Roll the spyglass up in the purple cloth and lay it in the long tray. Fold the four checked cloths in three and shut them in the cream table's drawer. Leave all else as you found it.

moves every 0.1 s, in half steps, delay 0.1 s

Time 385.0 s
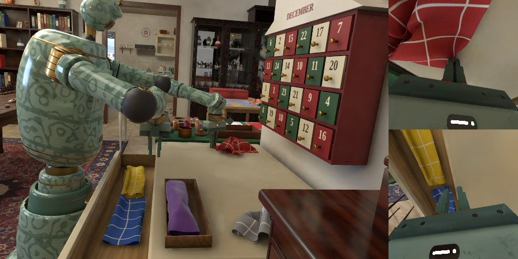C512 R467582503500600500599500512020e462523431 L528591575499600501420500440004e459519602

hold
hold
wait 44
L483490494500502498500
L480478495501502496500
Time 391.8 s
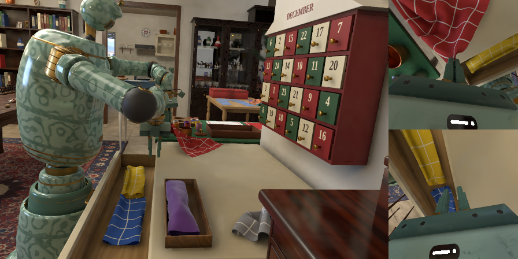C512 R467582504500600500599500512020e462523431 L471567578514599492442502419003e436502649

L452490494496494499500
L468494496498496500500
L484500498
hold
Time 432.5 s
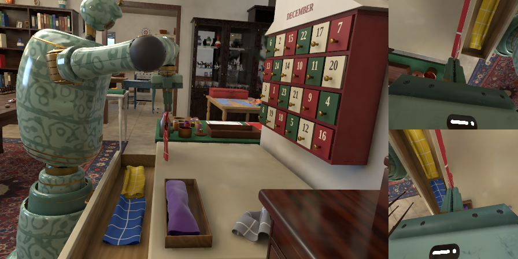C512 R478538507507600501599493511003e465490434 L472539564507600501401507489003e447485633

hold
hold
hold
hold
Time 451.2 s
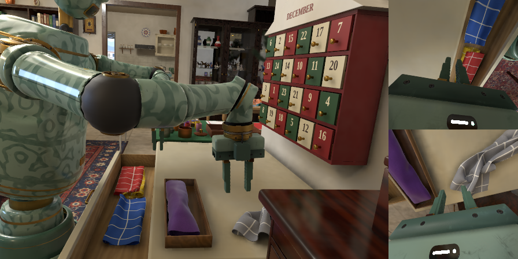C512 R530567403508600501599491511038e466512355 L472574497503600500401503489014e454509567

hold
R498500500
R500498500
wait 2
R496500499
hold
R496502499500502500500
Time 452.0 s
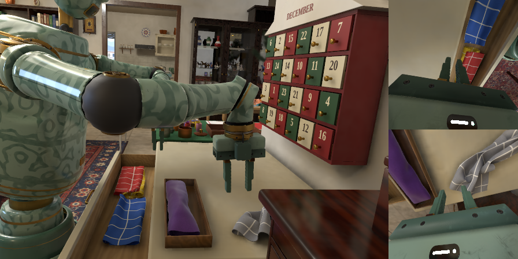C512 R530566403509600501599491511038e467512355 L472574497503600500401503489014e454509567

R496506498500506500500
R499512496500512502500
R501518494500518502500
R501522494500524502500
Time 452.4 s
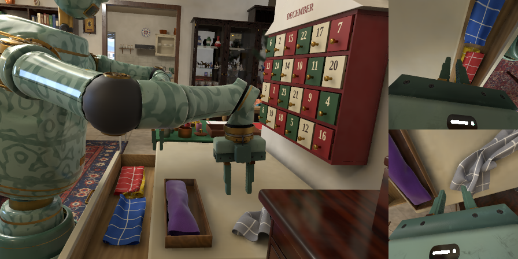C512 R531569403507600500600493503038e467512355 L472574497503600500401503489014e454509567

R499526492501526504500
R499526492501526504500
R501526492501526504500
R501526492499526504500
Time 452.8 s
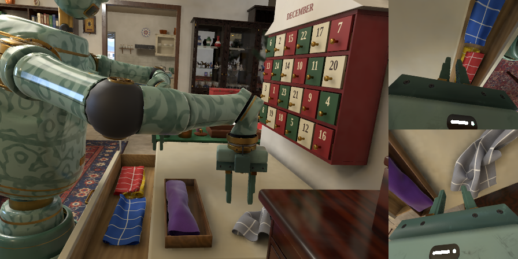C512 R532574401504600500599496484038e468514357 L472574497503600500401503489014e454509567

R499526492499526504500
R499524492500526502500
R501524492502526502500
R499520494502522502500
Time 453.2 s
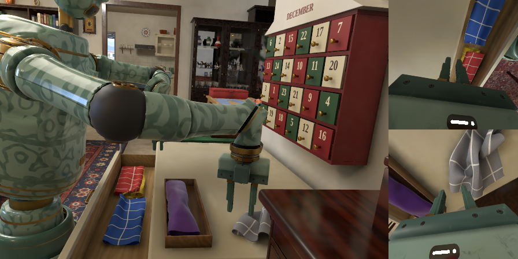C512 R532580399501600500594499466038e468516358 L472574497503600500401503489014e454509567

R499514496500516502500
R498508498
R496502499500502500500
hold
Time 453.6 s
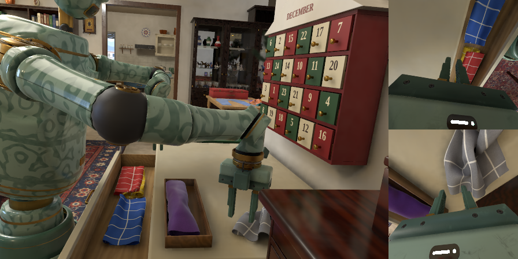C512 R533582399500600500591500459038e469517359 L472574497503600500401503489014e454509567

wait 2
R496506499500502500500
R496514499
R496524499500504500500
R496530499500506498500
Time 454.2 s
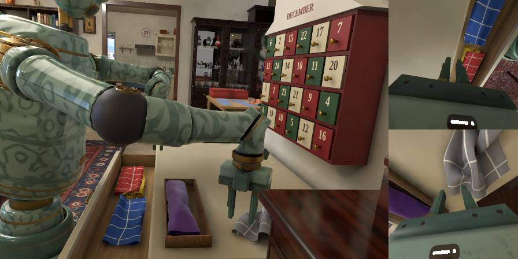C512 R533584399500600500591500458038e469518359 L472574497503600500401503489014e454509567

R496528499
R494522499
R496514499500500500500
R496510499
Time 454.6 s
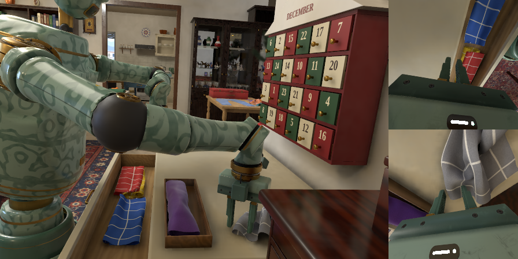C512 R533589399500600500590500456038e468520360 L472574497503600500401503489014e454509567

hold
hold
hold
hold
R496502499500500500482
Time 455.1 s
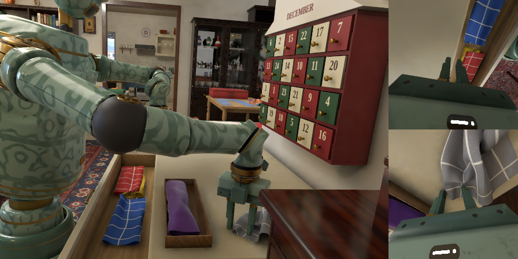C512 R533590399500600500590500455038e468521360 L472574497503600500401503489014e454509567

hold
hold
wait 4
R494504499500500500490
R494504499500500500490
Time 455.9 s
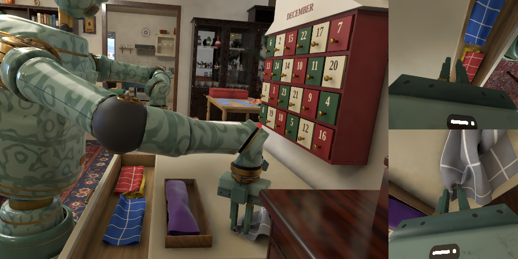C512 R533590399500600500589500455020e468521360 L472574497503600500401503489014e454509567

R494502499500500500493
R496504499500500502494
R496504499500500502495
R494504499500500500495
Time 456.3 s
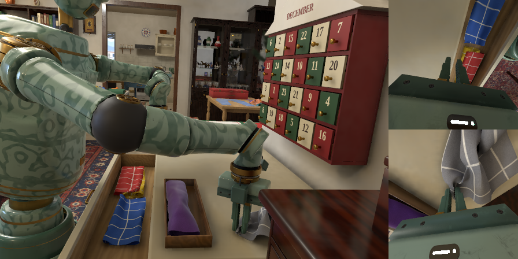C512 R533590399500600500589500455010e468521360 L472574497503600500401503489014e454509567

R494504499500500500495 L498502498
hold
hold
hold
R496494501 L498500502500500500524
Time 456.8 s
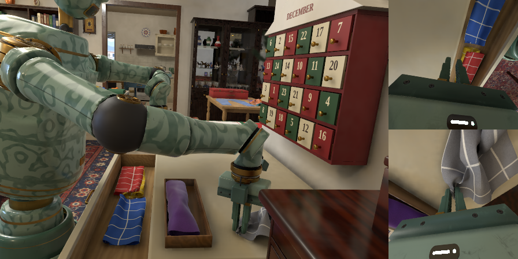C512 R533590399500600500589500455010e468521360 L472574497503600500401503489014e454509567

R496480503500502500500 L498500504
R497458508 L499498508
R496444512500504500500 L498498514
R496444518500506500500 L500498518
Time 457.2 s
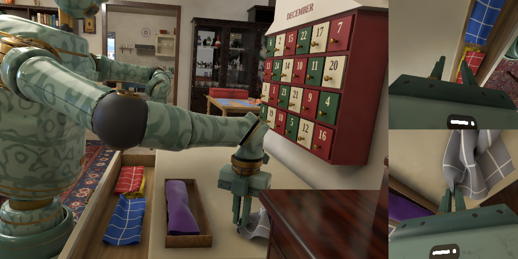C512 R533582400500600500589500454010e469517359 L472573499503600500401503489038e453509569

R495450526500508498500 L501500520
R491456535500508498500 L503500521
R488458543502508500500 L503498523
R487460553502508500500 L503498525
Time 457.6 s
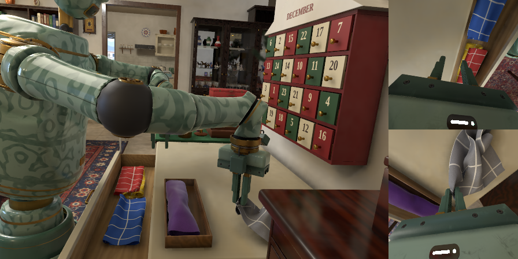C512 R532573407501600501586500448010e471513361 L473573504503600500401503489038e450509573

R486464561502508498500 L503498525
R485468567500508498500 L503500527
R485468573502508498500 L505500527
R483474572502508500500 L504500529
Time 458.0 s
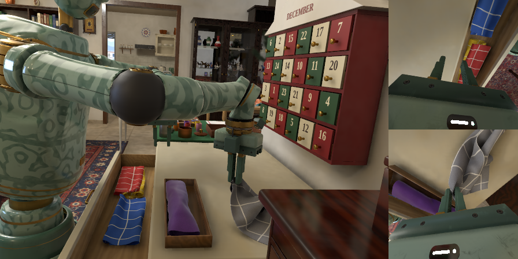C512 R530566421502600501583499444010e475509367 L475573509503600500401503489038e446509577

R482478574502508500500 L504500529
R481484572502508498500 L504500529
R481488570502508498500 L504500529
R481494568502508498500 L504500529
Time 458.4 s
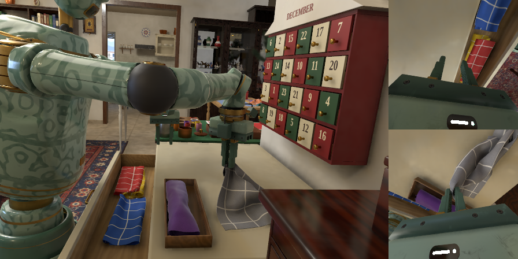C512 R527562436502600502579500439009e478506376 L476572516503600500401503489038e442509581

R481496566502508498500 L506500531500498500500
R480500564502508498500 L506500533500496500500
R475500565502508498500 L506500533500494500500
R473502567502508498500 L506502535502494500500
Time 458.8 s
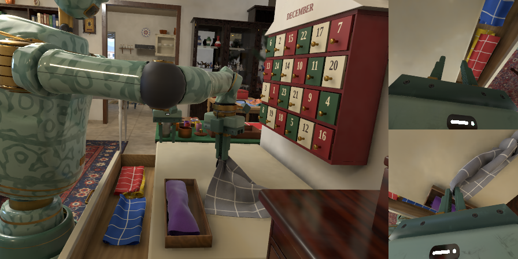C512 R523562450503600503575500434009e481505385 L478572522503600500401503486038e437509585

R473502567502510498500 L508502535
R473502565502510498500 L508500535500496500500
R471500565502508498500 L508500535500494500500
R472502563502508498500 L506500535
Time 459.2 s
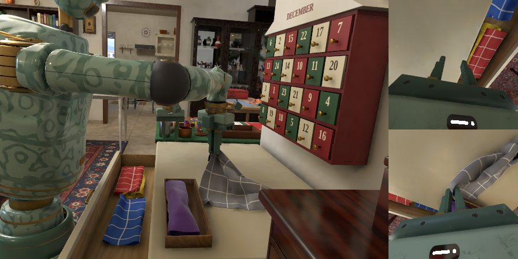C512 R519562464504600504570500429009e483505396 L481572530502600500402502483038e433508588

R472504563502508498500 L506500533500496500500
R474504561502508498500 L508500533500494502500
R474506559500508498500 L506502531500494502500
R474516557500510498500 L506502529500492500500
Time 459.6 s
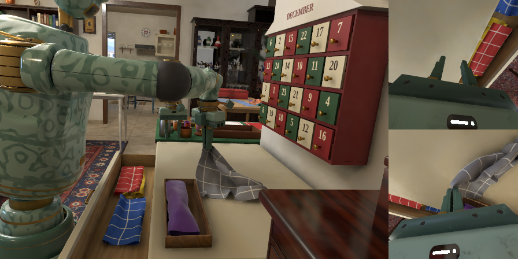C512 R514563477505600504566500425004e483504407 L483572537501600500402501479038e429508590

R475528555502510498500 L507502527500492500500
R475536551502508498500 L507502527500492502500
R478538546500506500500 L507502525500492502500
R482530534500506500500 L504502517500494500500
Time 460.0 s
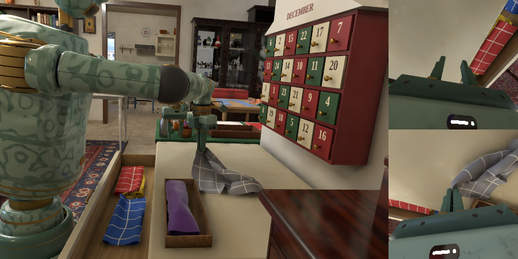C512 R510570488505600504561500421004e481508417 L485573543500600500404500473038e427508591

R487518521 L501502510500496500500
R491508509
hold
hold
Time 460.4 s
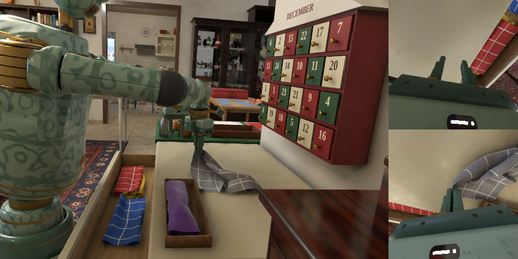C512 R509573492505600504560500420004e480510420 L485573544500600500404500472038e426508591

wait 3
R496500498 L498500498
hold
L498500498
hold
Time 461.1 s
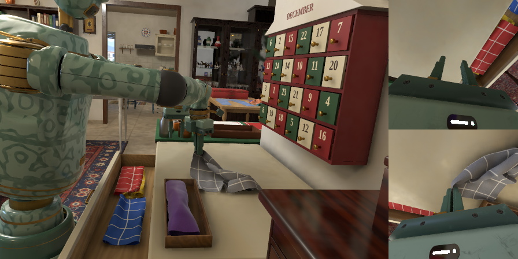C512 R509573491505600504560500420004e480510420 L485573544500600500404500472038e427508591

L498500500
hold
R496500501502502500500
R497500510504502502500
R499502522509504507500
R499504538515506510500
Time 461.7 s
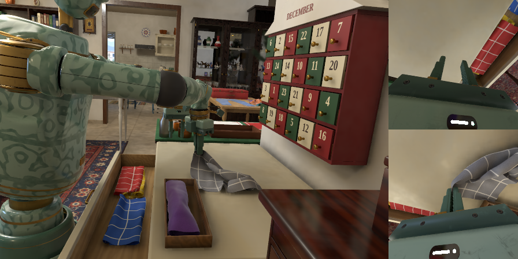C512 R509573493504600506559502419004e480511422 L485573544500600500404500472038e427508591

R498508546519508512500
R496508548520508515500
R496510546522510517500
R494510544524510515500
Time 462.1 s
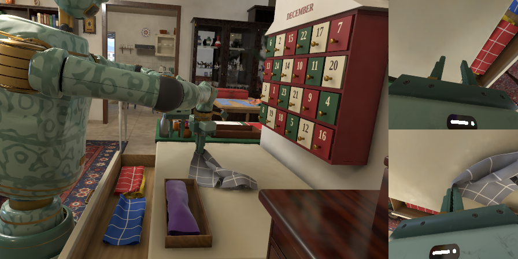C512 R510574503494598519553519418004e477515428 L485573544500600500404500472038e427508591

R490512543525508513500
R489510541525506511500
R487512541526506513500
R487514537526508513500
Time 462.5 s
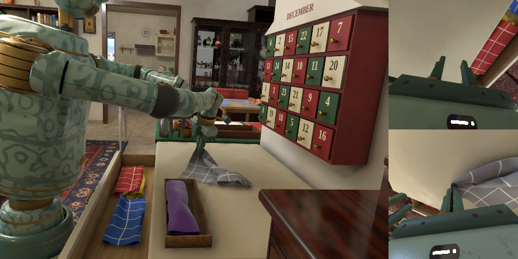C512 R510577513486592536546538420004e474520432 L485573544500600500404500472038e427508591

R488514531526508513500
R488514519527506512500
R487516508525504511500
R488518498519502509500
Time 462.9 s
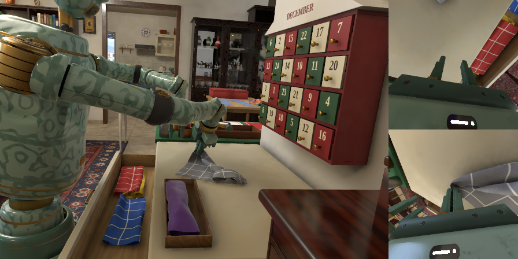C512 R509581520479582553538557427003e472526433 L485573544500600500404500472038e427508591

R487518494515500508500
R485516490513500506500
R484514484508500503500
R489512478504500501500
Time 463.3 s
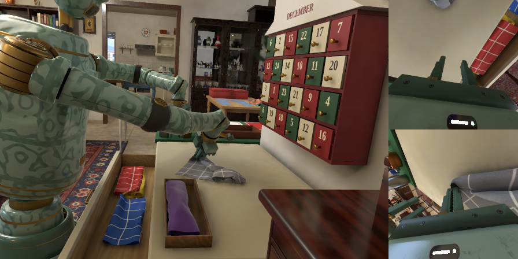C512 R509585520475575561534566433003e470531433 L485573544500600500404500472038e427508591

R489508478
R488502482
R490496485
R488496486
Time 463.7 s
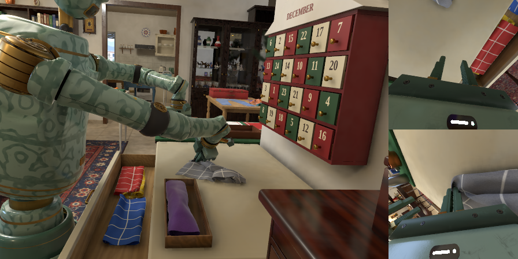C512 R510587519474574562534567434003e470532433 L485573544500600500404500472038e427508591

hold
hold
R487496488498502498535
hold
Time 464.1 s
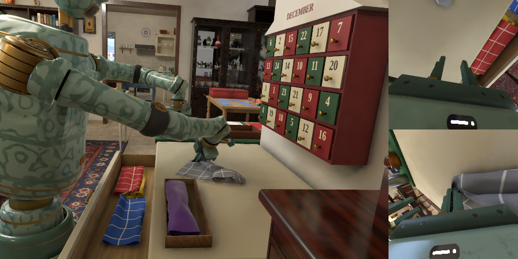C512 R510587518474574562534567434005e470532432 L485573544500600500404500472038e427508591

hold
hold
hold
R490514485496500499500
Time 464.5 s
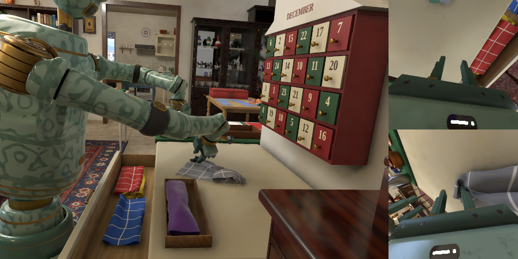C512 R509585519475573563534568435034e471531432 L485573544500600500404500472038e427508591

hold
hold
R492514483
R494510481492502497500
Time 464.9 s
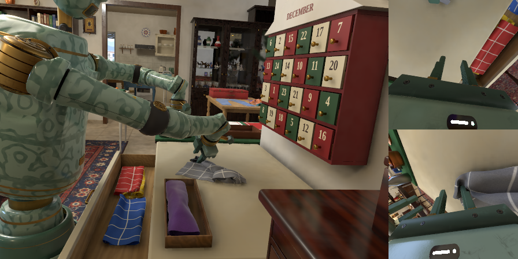C512 R509585519474573563534568435034e471531433 L485573544500600500404500472038e427508591

R499504478489502495500
R497498473487502492500
R492490469483496490500 L502500498500502500500
R490478468481488488500 L502500498500504500500
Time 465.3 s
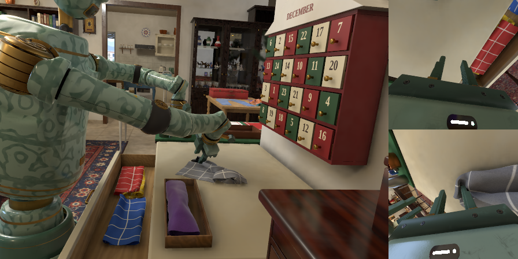C512 R511585516477578558536562430038e472530430 L485573544500600500404500472038e427508591

R487468472479482487500e500454534 L502500496500504500500
R483464474479482487500 L502502496500504500500
R483464472481482488500 L505502495500506500500
R481470471481480490500 L505502493500506500500
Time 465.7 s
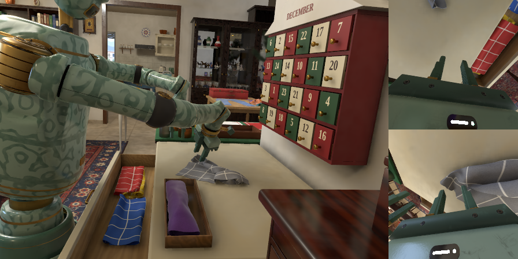C512 R510580511478588543548548427038e475522429 L487573544500600499403500475038e428509590

R481480471481478490500 L505502493500508498500
R482490469483478490500 L505502495500508498500
R480496465485478488500 L507502493498512500500
R481498461487478488500 L509502491496514499500
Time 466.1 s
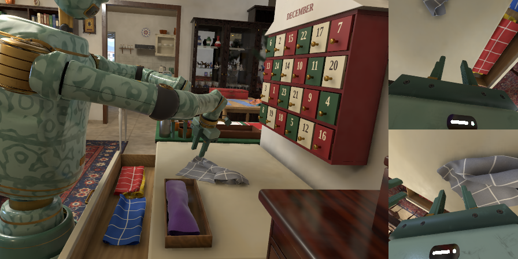C512 R508576506480594528562535430038e476519428 L488573542500600499402500481038e430509589

R481500459487478488500 L511504491496514499500
R479498461487478488500 L511504491496514499500
R477500459487476488500 L511504489496514499500
R477500459487476488500 L513504490496514498500
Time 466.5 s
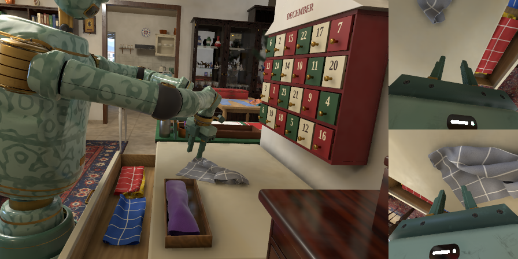C512 R504576498484597517576523439038e479518422 L491574541500600496400499491038e432510588

R477500463487478488500 L516504488496514498500
R474502464487478488500 L516506486496514499500
R474504470489476489500 L518506482496518499500
R473508472491476489500 L521506477496522499500
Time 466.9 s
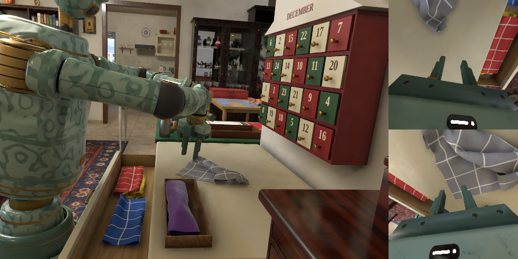C512 R499577491491599506587511451038e480516417 L495575538499600493400499502038e435512585

R471516476493478489500 L524506473496524499500
R471522478495480489500 L524508469496524499500
R476518485495484491500 L517508474496520499500
R485512490497490494500 L510504483498512500500
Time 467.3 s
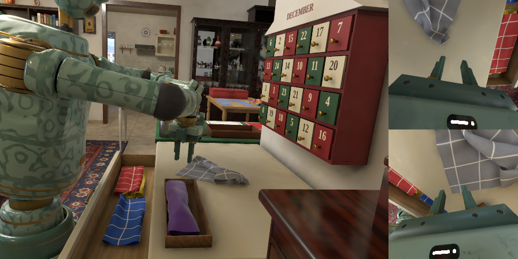C512 R494580486499600501594502465038e480517414 L501576532498600490402499519038e441514581

R491506495 L503502492498506498500
R494502497500498500500 L501500496
L498500500
hold
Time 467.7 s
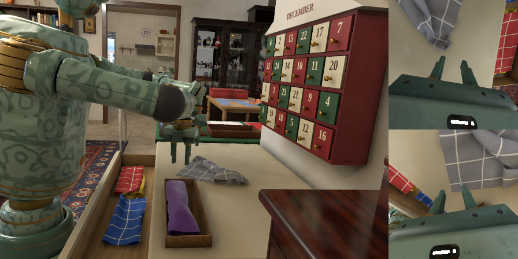C512 R493581485500600500595500468038e480518414 L502577531498599489403500523038e442514580

R496502499
R498508498
R499514494
R502524488500502498500
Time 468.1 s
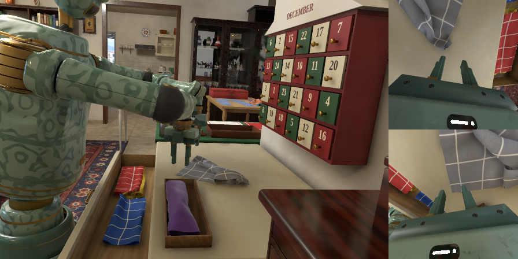C512 R493583485500600500595500468038e480519413 L502577531498599489403500523038e442514580

R502530486
R499528490500502500500
R499524496
R498518500
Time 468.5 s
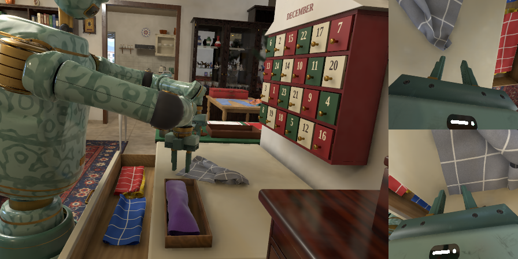C512 R494588483500600500594500467038e480522412 L502577531498599489403500523038e442514580

R496512499
R496506499
hold
hold
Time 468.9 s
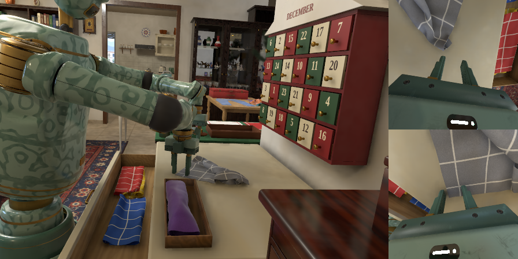C512 R494590483501600500594499467038e479523412 L502577531498599489403500523038e442514580

R496502498
R496504498
hold
hold
R496504499500500500484
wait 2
R496504499500502500497
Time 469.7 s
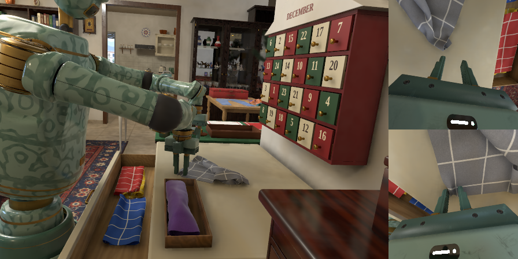C512 R494590483501600500594499467023e479524412 L502577531498599489403500523038e442514580

hold
hold
hold
hold
R494504499500500502490
